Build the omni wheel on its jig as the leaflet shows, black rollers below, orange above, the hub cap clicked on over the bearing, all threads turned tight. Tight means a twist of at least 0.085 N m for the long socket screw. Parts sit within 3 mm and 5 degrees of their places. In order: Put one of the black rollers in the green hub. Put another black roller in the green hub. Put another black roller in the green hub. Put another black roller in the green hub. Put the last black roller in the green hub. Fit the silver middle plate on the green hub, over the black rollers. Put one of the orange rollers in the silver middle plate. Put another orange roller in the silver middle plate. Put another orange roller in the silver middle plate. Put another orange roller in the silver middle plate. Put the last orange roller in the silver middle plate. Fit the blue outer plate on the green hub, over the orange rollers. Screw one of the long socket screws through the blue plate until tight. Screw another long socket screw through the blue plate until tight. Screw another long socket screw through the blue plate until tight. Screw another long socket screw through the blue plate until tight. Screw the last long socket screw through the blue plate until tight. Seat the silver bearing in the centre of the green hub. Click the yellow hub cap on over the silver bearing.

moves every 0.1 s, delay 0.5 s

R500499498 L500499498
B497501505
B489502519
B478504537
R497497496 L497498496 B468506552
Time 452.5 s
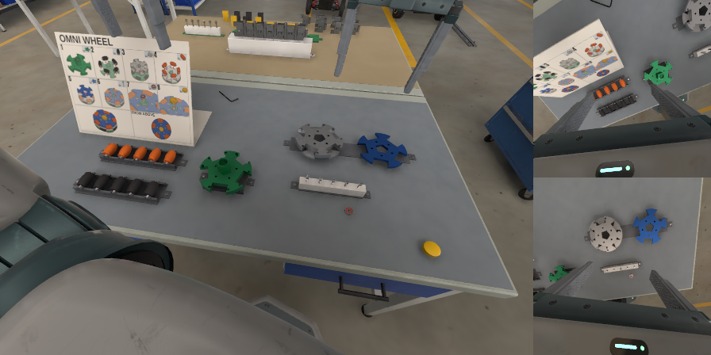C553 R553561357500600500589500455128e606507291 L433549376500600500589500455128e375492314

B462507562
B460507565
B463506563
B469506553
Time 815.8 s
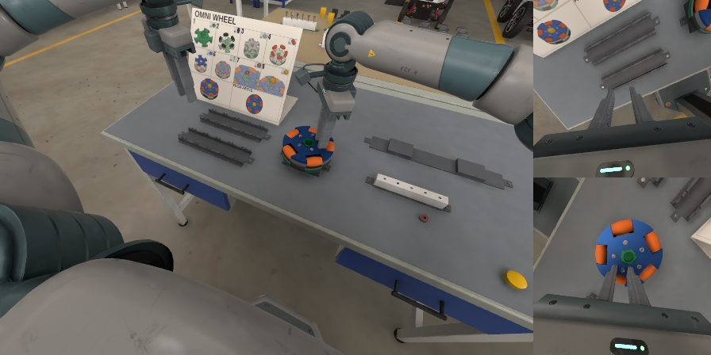C553 R538610362500600500492500600022e600542304 L445588385500600500572500430035e375536338

R558505454
R558509454
R558512454
R558515454
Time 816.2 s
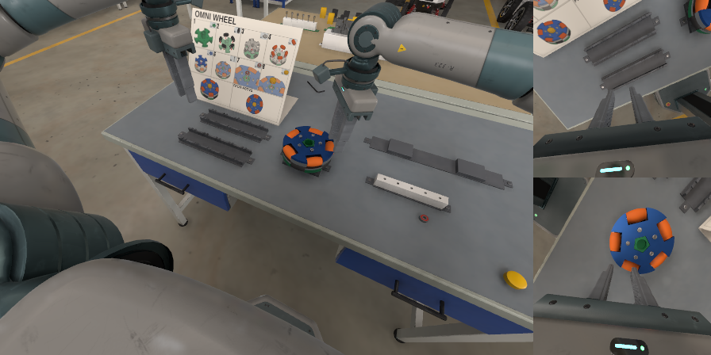C553 R548605355500600500492500600039e609539299 L445588385500600500572500430035e376536338

R557517455
R556519456
R553520458e534511448
R548521461
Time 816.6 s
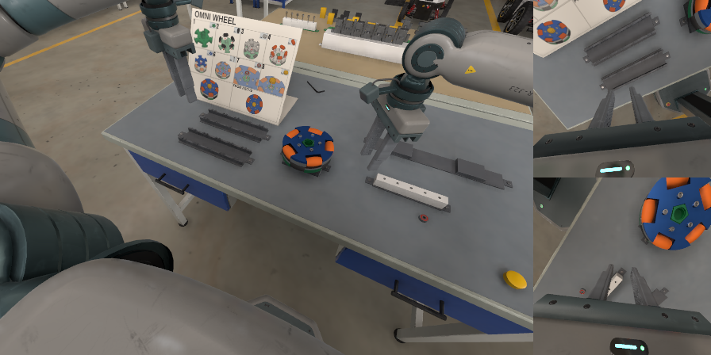C553 R567607340500600501492499600039e628540284 L444588385500600500572500430035e375536338

R539521468
R530521475
R520516484
R511511491
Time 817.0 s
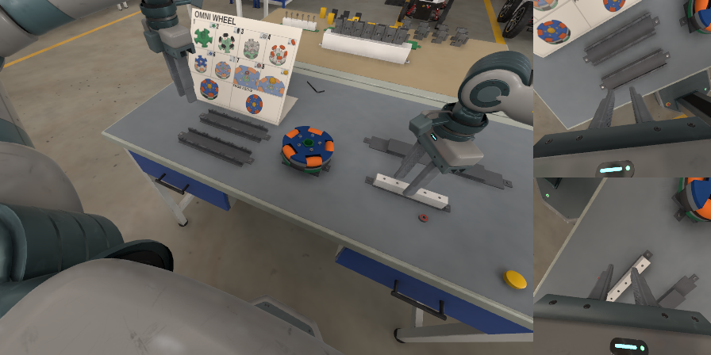C553 R586613325500600500492500600039e644544266 L444588385500600500572500430035e375536338

R505505496
hold
hold
hold
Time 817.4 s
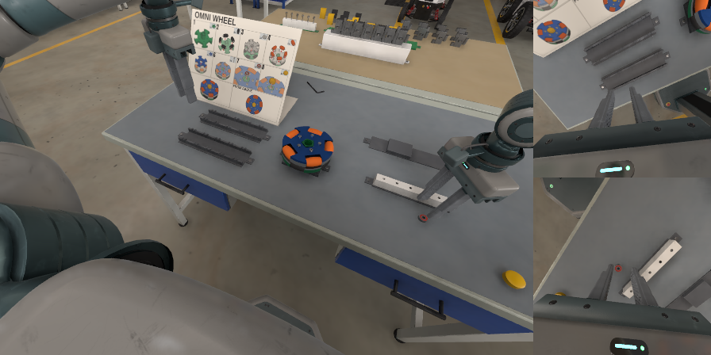C553 R599620315500600500492500600039e653548251 L444588385500600500572500430035e375536338

hold
hold
hold
hold
R500502500
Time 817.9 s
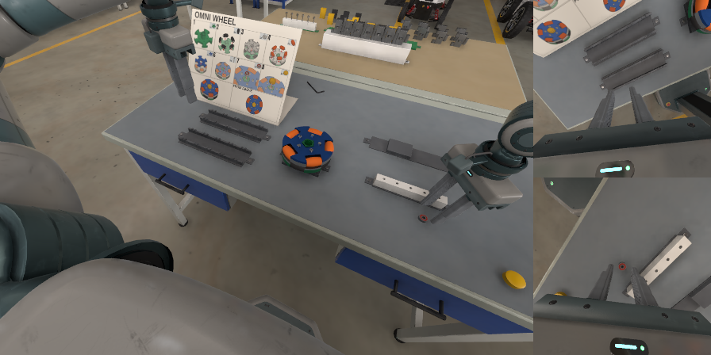C553 R601623314500600500492500600039e654550247 L444588385500600500572500430035e375536338

R500504500
R500506500
R500506499
R500508498
R500511498
R500513499
R500513499
R500510499
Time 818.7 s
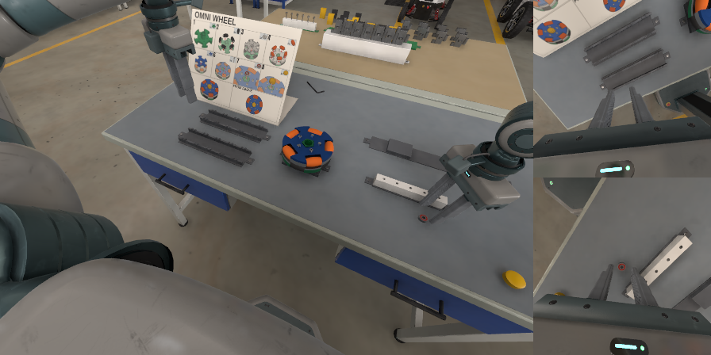C553 R601624314500600500493500600039e654550248 L444588385500600500572500430035e375536338

R500507499
R500504499
R500501499501500500461
R500500499
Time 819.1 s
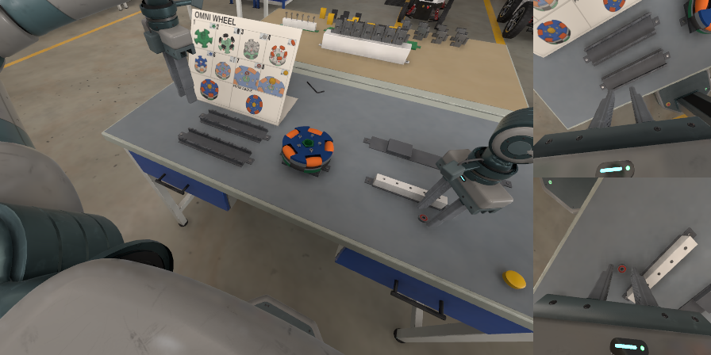C553 R601627314500600500493500600039e654552248 L444588385500600500572500430035e375536338

hold
R501499499500500500500
hold
R500497499
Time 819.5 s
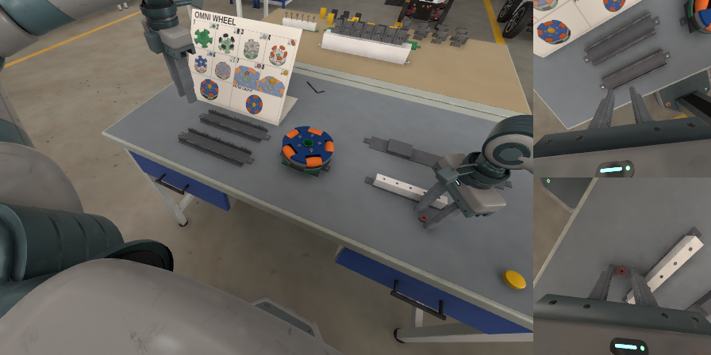C553 R601631314500600500493500600039e654554248 L444588385500600500572500430035e375536338

R499493500
R495486502
R490479506
R478472514500499500500e489483525 Le502501502
R467469522
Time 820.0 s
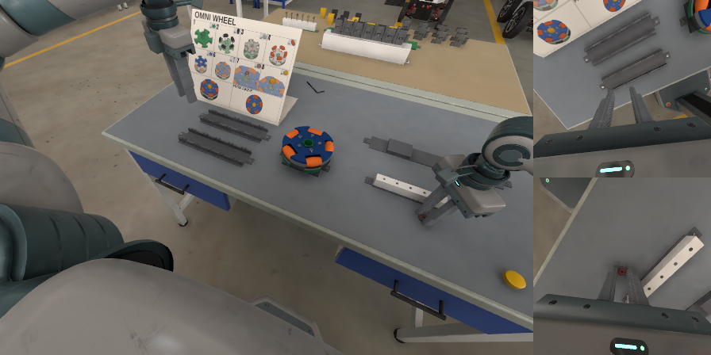C553 R601631314500600500492500600020e654554248 L444588385500600500572500430035e375536338

R456468530
R449470535500499500500
R445473537
R444475538500498500500
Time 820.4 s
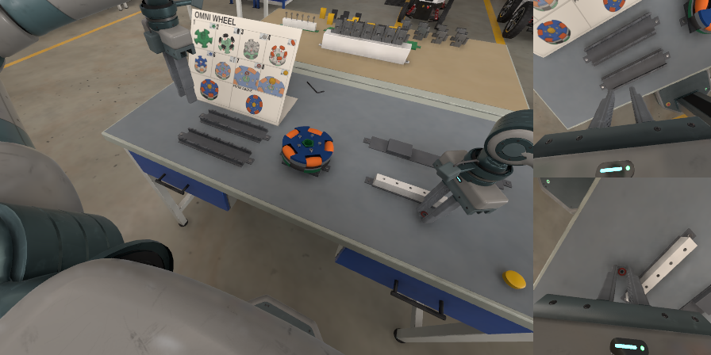C553 R600627315500600500492500600020e653553249 L444588385500600500572500430035e375536338

R443478539
R443480539501498500500e452486550
R442482539
R442484540
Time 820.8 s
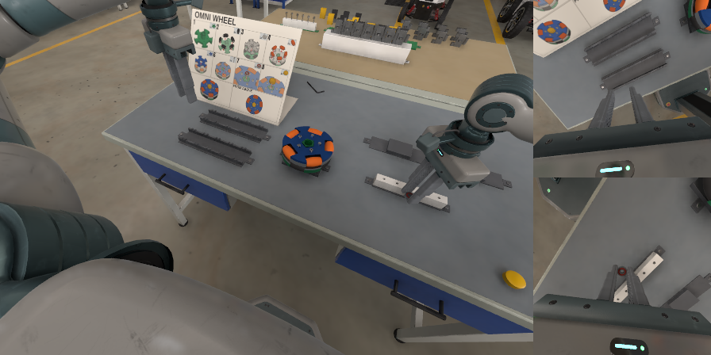C553 R586617324500600500491500600020e646546263 L444588385500600500572500430035e375537338

R441487540501499501500
R442491540
R445496538501498501500
R449501535
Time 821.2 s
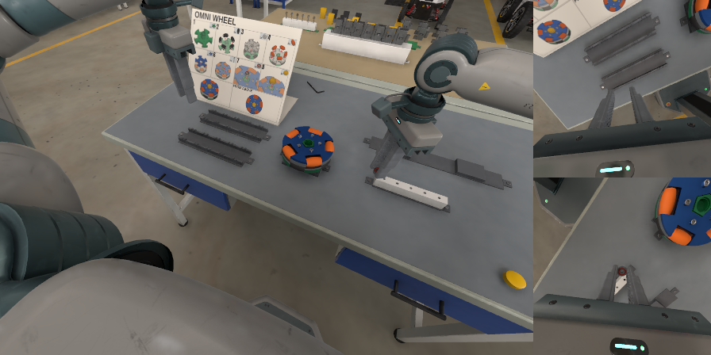C553 R567609338500600499490501599020e631542282 L444588385500600500572500430035e375537338

R459506528
R469511521502499500500
R482511512
R491510506
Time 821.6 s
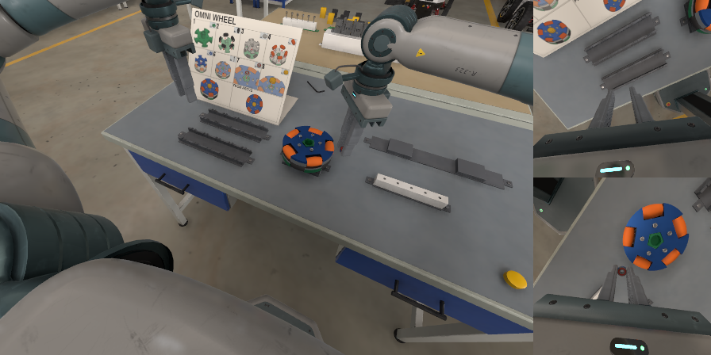C553 R547604352500600499488501599020e612538297 L445588385500600500572500430035e375536338

hold
hold
hold
R500499499
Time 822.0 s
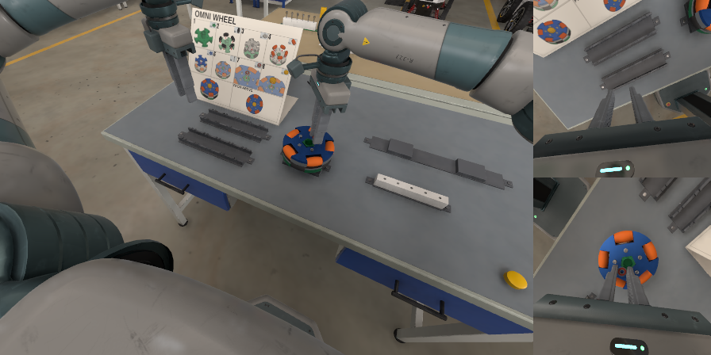C553 R532606362500600499487501599020e595539305 L445588385500600500572500430035e376536338

hold
hold
hold
R501500498
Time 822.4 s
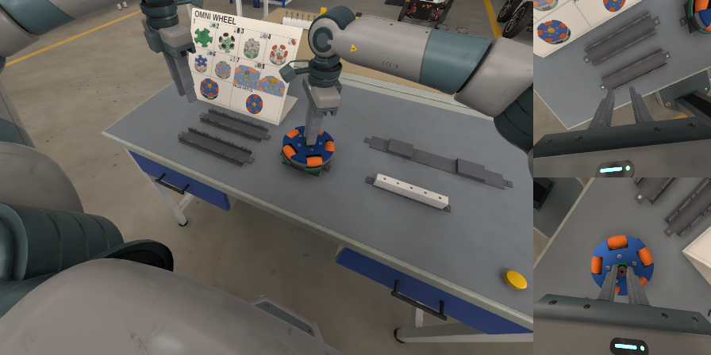C553 R529609364500600500486499599020e593541306 L445588385500600500572500430035e375536338

hold
R501501499
R500502499
R500503499
R500504499
R500504499
hold
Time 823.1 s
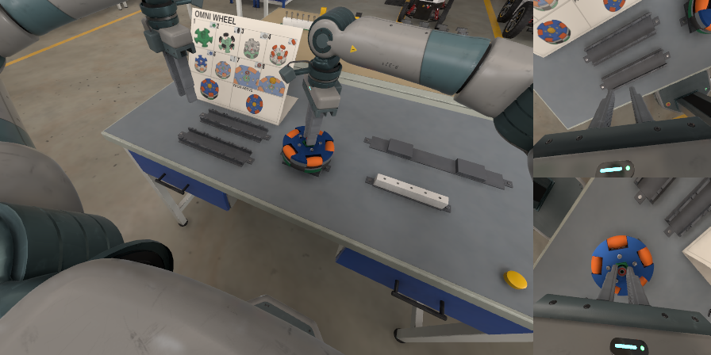C553 R529609364500600500486500599020e593541306 L445588385500600500572500430035e375536338

R500502498
hold
hold
hold
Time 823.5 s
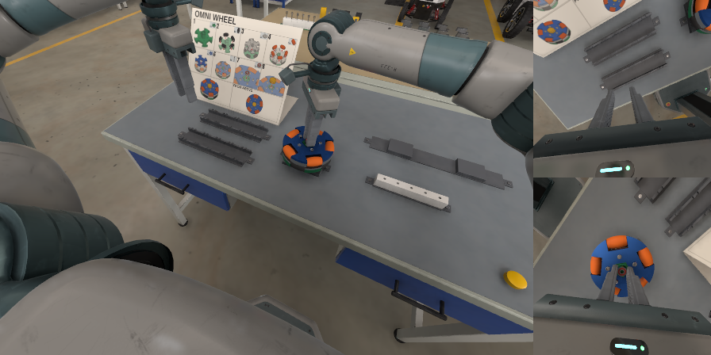C553 R529610364500600500486500599020e593542307 L445588385500600500572500430035e375536338

R501499499500500500510
R501499499500500500507
hold
hold
R500499500500500500500
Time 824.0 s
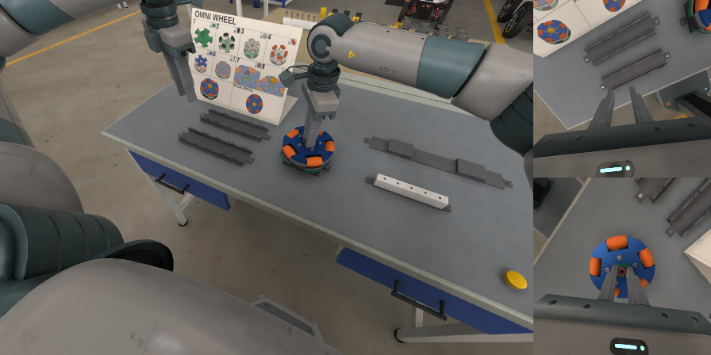C553 R529611364500600500486499599020e593543307 L445588385500600500572500430035e375536338

hold
hold
hold
R501497498
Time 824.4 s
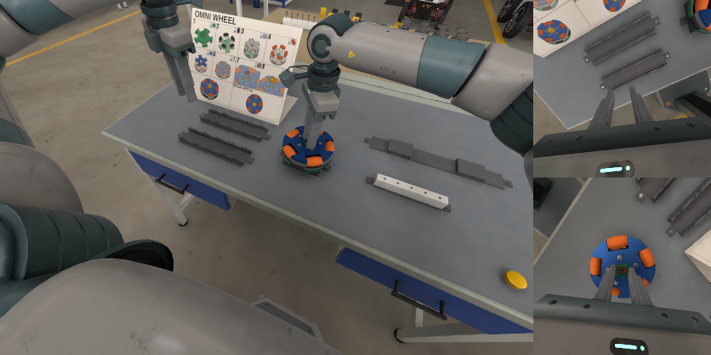C553 R529611364500600500486500599028e593543307 L445588385500600500572500430035e375536338

R501493497
R505487494
R512481489
R525480479
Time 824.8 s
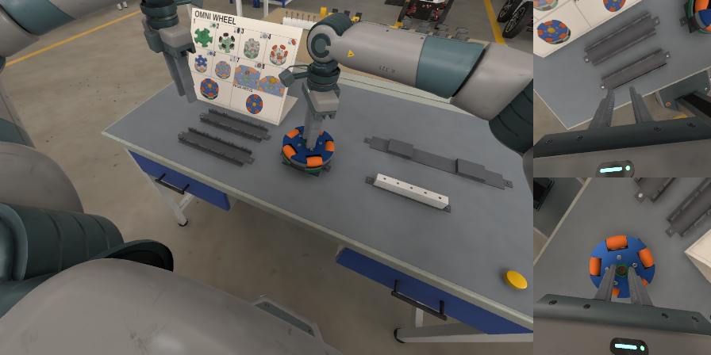C553 R529611365500600500486500599027e592543307 L445588385500600500572500430035e375536338

R537481468500500500527
R548487458
R554491453
R557496450
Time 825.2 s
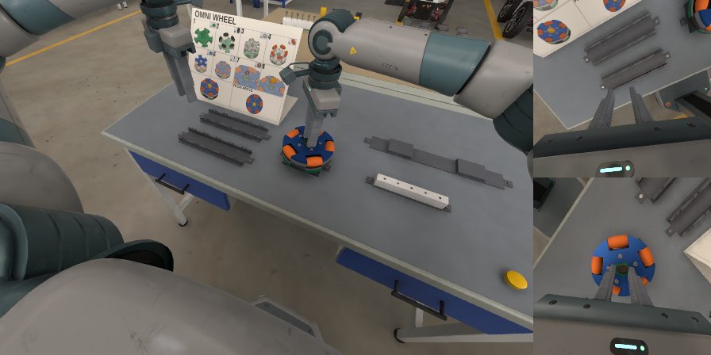C553 R530609364500600500486500599027e593542306 L445588385500600500572500430035e376536338

R558499449
R559502448
R559504448
R559505448
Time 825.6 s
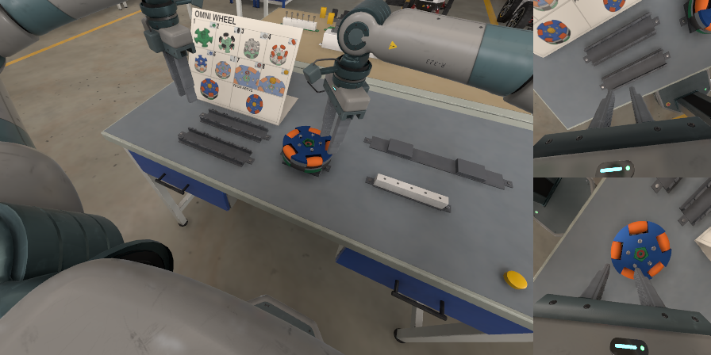C553 R542603353500600501486499599054e606538300 L445588385500600500572500430035e375536338

R558506449
R558507449
R558508449e541507436
R559509449e536506434
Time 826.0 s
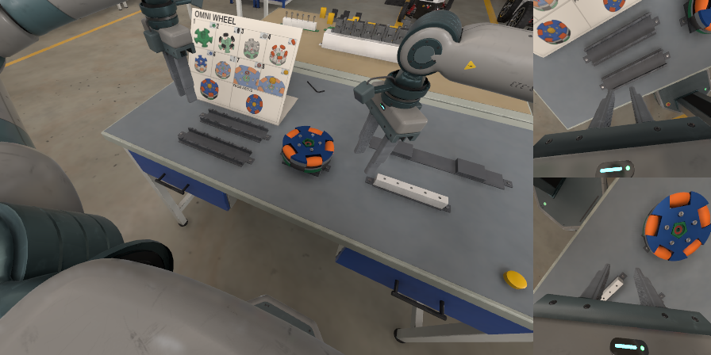C553 R562603337500600501486499599054e627538285 L445588385500600500572500430035e375536338

R558509449
R558511449
R558512449
R558513449
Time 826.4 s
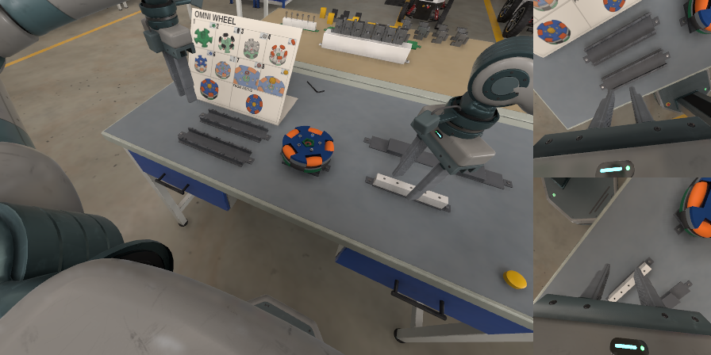C553 R582605320500600501486499599054e644540266 L444588385500600500572500430035e375536338

R557513450
R554515452
R550516456
R542516463
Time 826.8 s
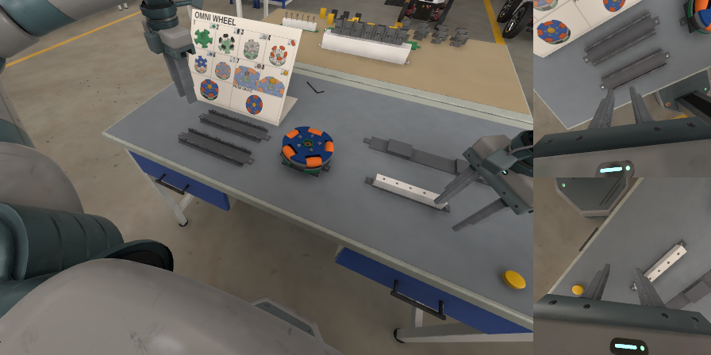C553 R601609303500600501486499599054e656543241 L444589385500600500572500430035e375537338

R533516470
R522513480
R513509488
hold
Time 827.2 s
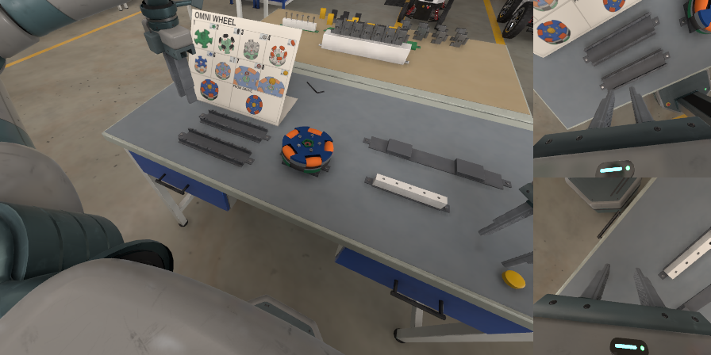C553 R621614287499600501486499599054e662548215 L444588385500600500572500430035e375537338

R502501498
hold
hold
R502502499e501498502
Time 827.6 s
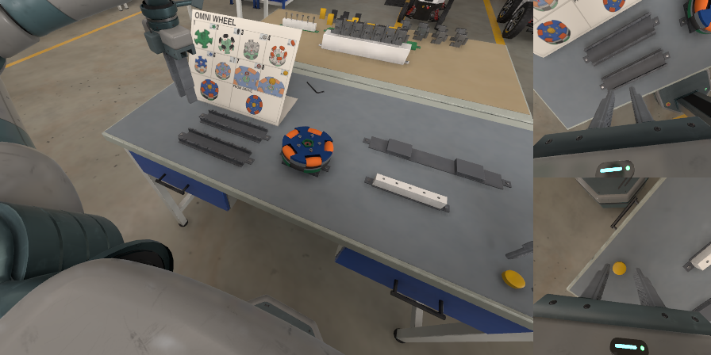C553 R631620277499600500486500599054e662551198 L444588385500600500572500430035e375537339

R503504499e501499502
R503505499e500499502
R502506499
R501508499
R500511499
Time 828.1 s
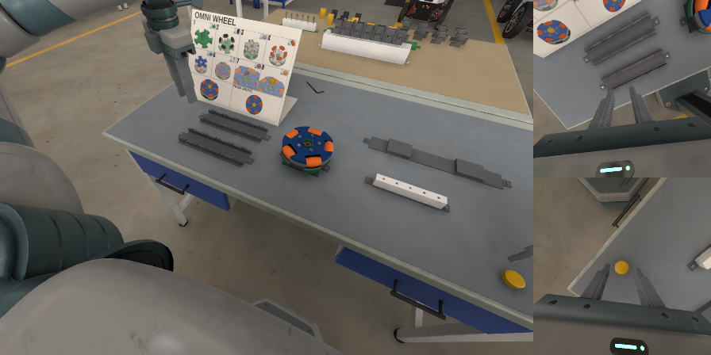C553 R632621277500600500486500599054e661551196 L444588385500600500572500430035e375537339

R499513499
R499513499
R500510499
R500507499
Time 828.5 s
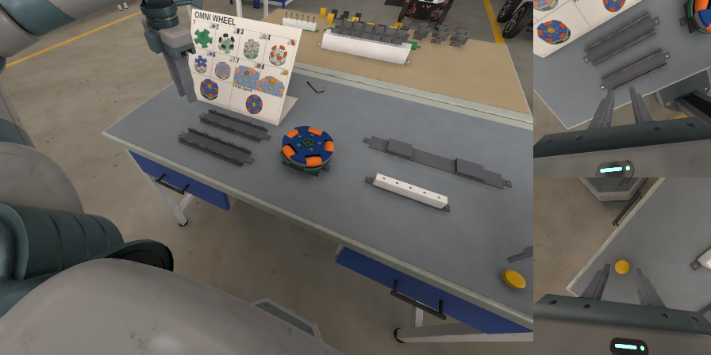C553 R633622277500600500486500599054e661551196 L444588385500600500572500430035e375537339

hold
R499501500500500500460
R499500500500500500460
R500499499500500500460
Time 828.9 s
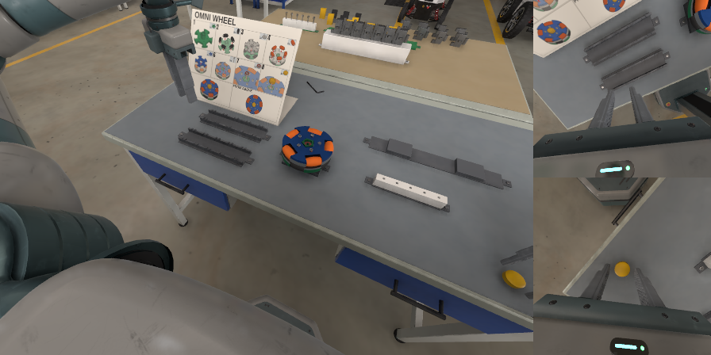C553 R633627277500600500486500599054e661552196 L444588385500600500572500430035e375537339

R500499499500500500490
R500499499500500500490
R499497500500500500490
R498493501
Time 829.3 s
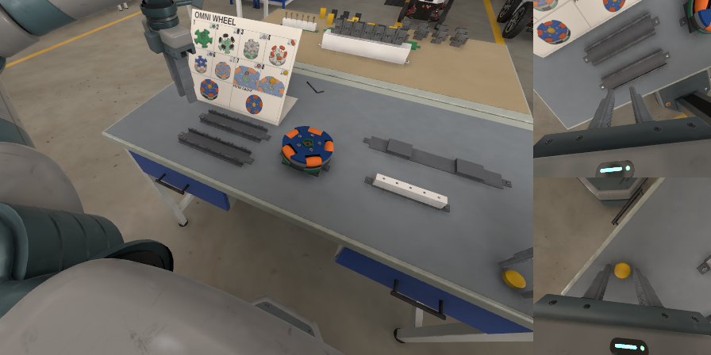C553 R633628277500600500486500599036e661553197 L444588385500600500572500430035e375537339

R493487505
R486482511
R473478521
R462477532e501490551 Le501501501
R452477540
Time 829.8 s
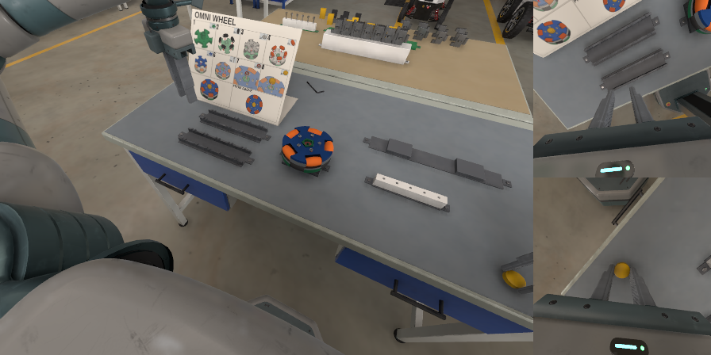C553 R633628277500600500486500599034e661553197 L444588385500600500572500430035e375537339

R446479544
R443480546
R443482547
R443483547e480489575
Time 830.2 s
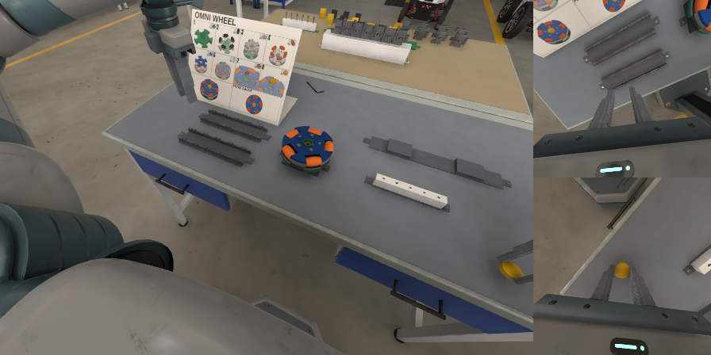C553 R628622282500600500486500599034e662551202 L444588385500600500572500430035e375537339

R442484547e474488575 Le501495500
R442485547e469487573
R442486547
R443487547
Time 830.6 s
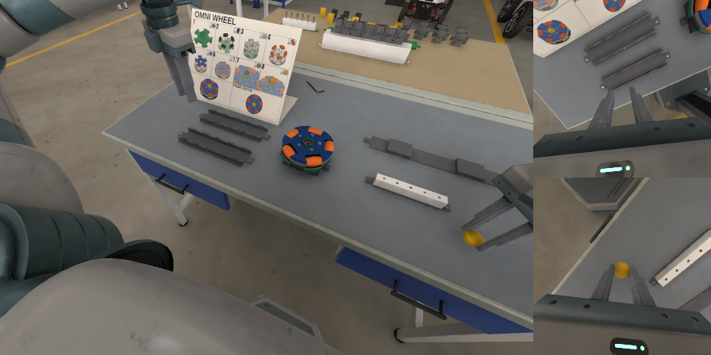C553 R610615297500600499486501599034e660548225 L444588385500600500572500430035e375537338

R443488547
R443488547
R443489547
R443489547
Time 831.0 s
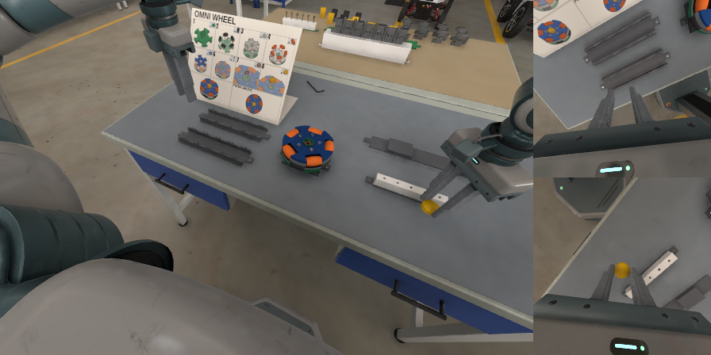C553 R590609313500600499486501599034e652543251 L444588385500600500572500430035e375535338

R443490547
R443491547
R443492547
R445494546
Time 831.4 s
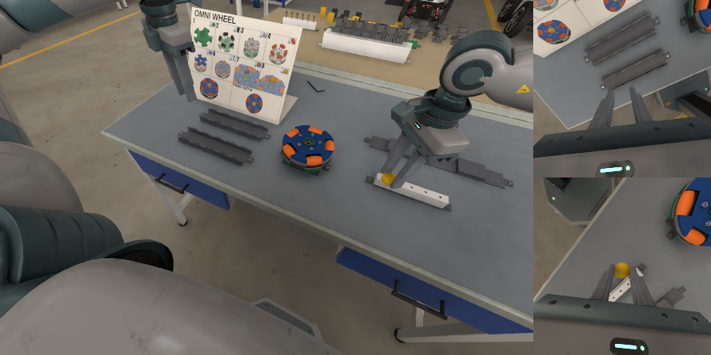C553 R571605330500600499486501599034e638540273 L444587385500600500572500430035e375535338

R449497543
R457501536
R466504528
R478505518
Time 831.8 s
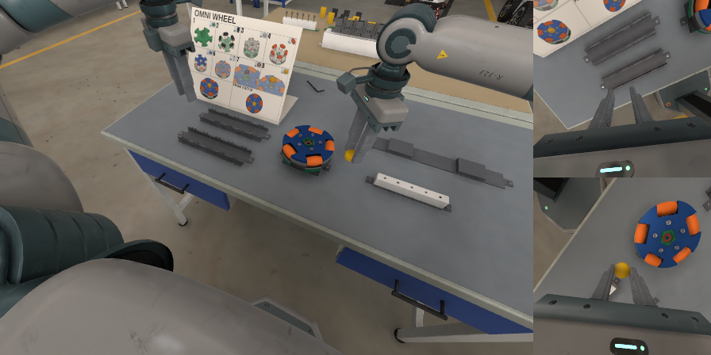C553 R551602346500600498486501599034e620538291 L444587385500600500572500430035e375535338

R488505510
R496503504
R499501501
hold
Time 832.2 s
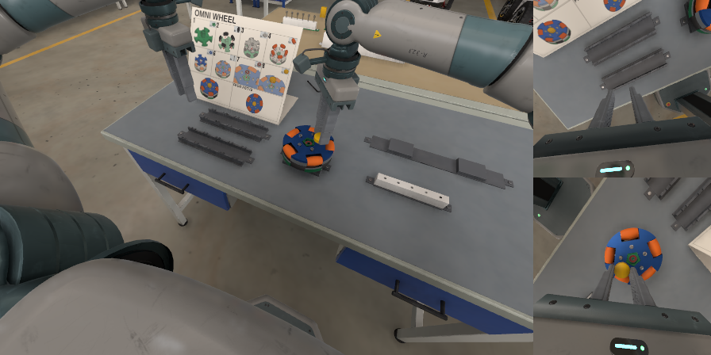C553 R534602360500600499486501599034e600537303 L445587385500600500572500430035e376535338

hold
hold
hold
R501500499
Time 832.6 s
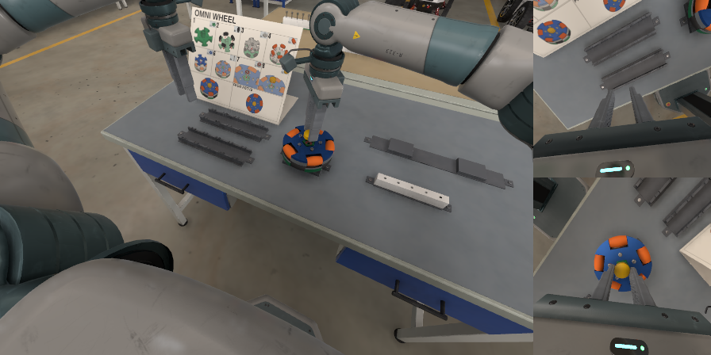C553 R529604364500600500486500599034e592539306 L445587385500600500572500430035e375535338

R501501499
R501503499
R501505498
R501508498
R501510498
R500510499
R500509499
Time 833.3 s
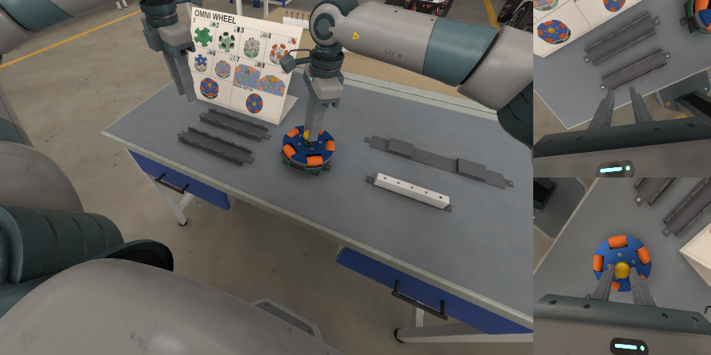C553 R529604364500600500486500599034e592539306 L445587385500600500572500430035e375535338

R500508499
R500506499
R500506498
hold
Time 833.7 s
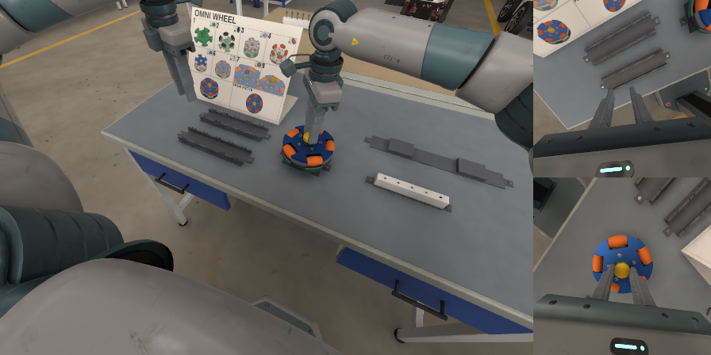C553 R529606364500600500486500599034e592540307 L445587385500600500572500430035e375535338

R500507498500500500500
hold
hold
R500505498
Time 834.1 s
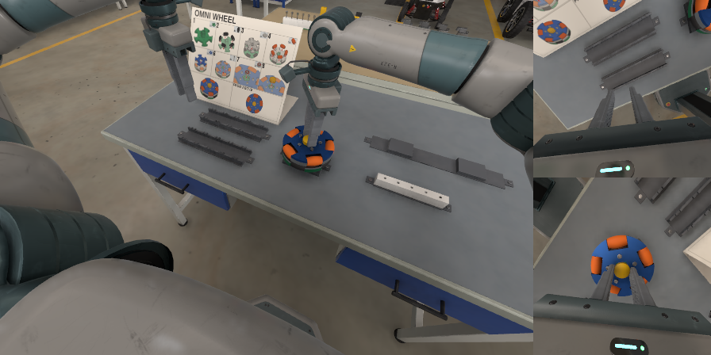C553 R529609365500600500486500599034e592542307 L445587385500600500572500430035e375535338

R500504498
R500501498
R500499498
R500497498
R500496498
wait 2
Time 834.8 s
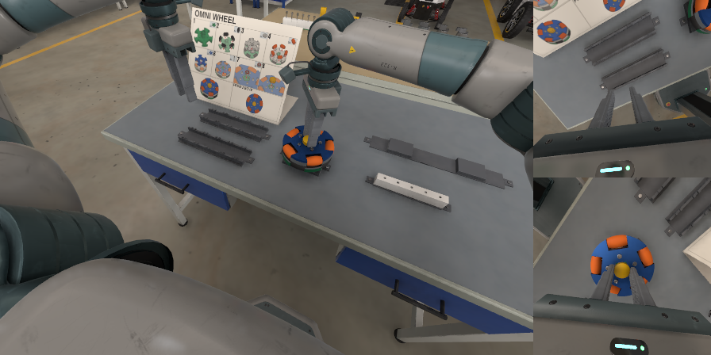C553 R529609365500600500486500599034e593542307 L445587385500600500572500430035e376535338

R500496498500500500516
hold
hold
hold
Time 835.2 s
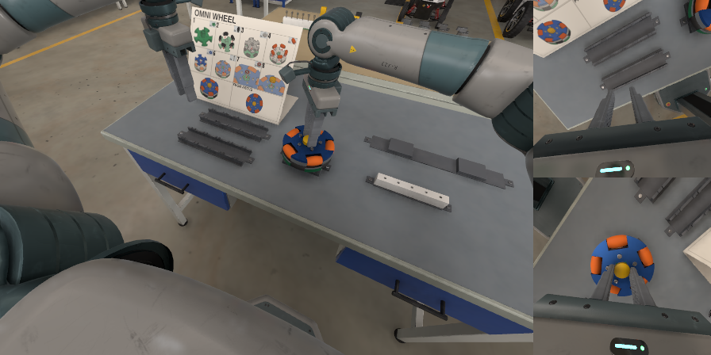C553 R529609364500600500486500599034e593542306 L445587385500600500572500430035e375535338

R501499499
R501496499
R501489498
R503481496
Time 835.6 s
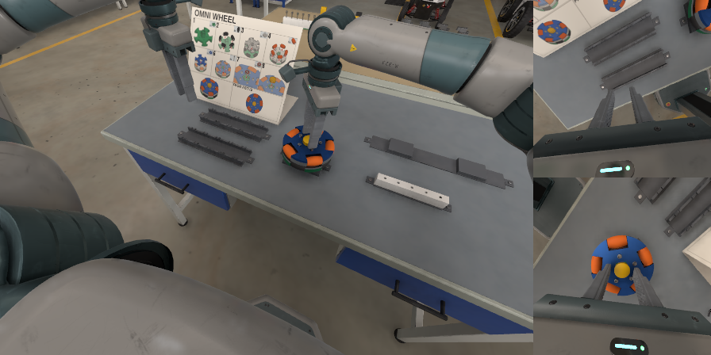C553 R529608364500600501486499599050e593541306 L445587385500600500572500430035e375535338

R509473489
R517465480
R527459470
R536456462
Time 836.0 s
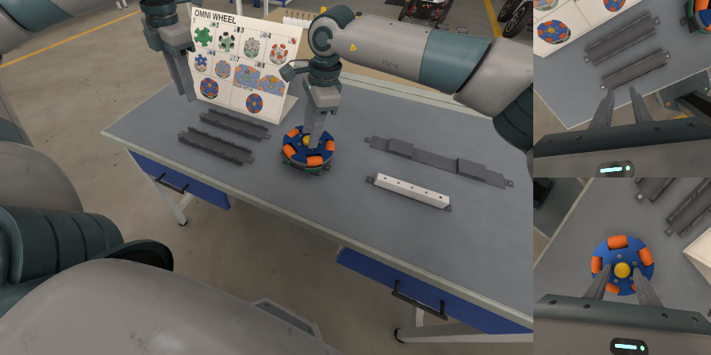C553 R529608364500600500486500599050e593541306 L445587385500600500572500430035e375535338

R541458457
R543461455
R539466458
R533472463
